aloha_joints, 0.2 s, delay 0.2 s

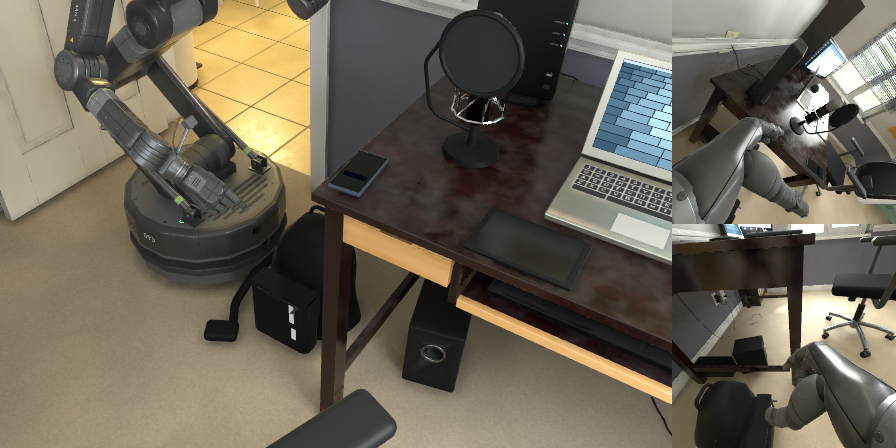R joints -4 22 12 85 69 -43 -9, 425 -323 573, 17 61 -77, 97 -26 1, 41, tips 15 8 124, 15 85 126, 6 43 74, -10 40 66, -21 39 60. L joints 35 13 -22 140 -164 93 -67, 468 49 1013, 46 -85 -26, -79 -52 31, 96, tips 15 12 123, 21 -106 124, 4 -106 125, -13 -107 122, -28 -104 102. Torso joints 217. Camera 1256 -1209 1506, -40 65 -64, 84 54 2
[0.618, 0.222, -0.388, 2.441, -2.862, 1.618, -1.166, 1.00, 0.015, 0.012, 0.123, 0.021, -0.106, 0.124, 0.004, -0.106, 0.125, -0.013, -0.107, 0.122, -0.028, -0.104, 0.102, -0.074, 0.387, 0.205, 1.476, 1.211, -0.755, -0.152, 0.43, 0.015, 0.008, 0.124, 0.015, 0.085, 0.126, 0.006, 0.043, 0.074, -0.010, 0.040, 0.066, -0.021, 0.039, 0.060, 0.217]

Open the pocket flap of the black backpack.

[0.617, 0.223, -0.388, 2.441, -2.862, 1.617, -1.167, 1.00, 0.015, 0.012, 0.123, 0.021, -0.106, 0.124, 0.004, -0.106, 0.125, -0.013, -0.107, 0.122, -0.028, -0.104, 0.102, 0.212, 0.340, 0.016, 1.032, 1.247, -0.725, -0.548, 0.43, 0.015, 0.008, 0.125, 0.015, 0.085, 0.126, 0.006, 0.043, 0.074, -0.010, 0.040, 0.066, -0.021, 0.039, 0.060, 0.217]
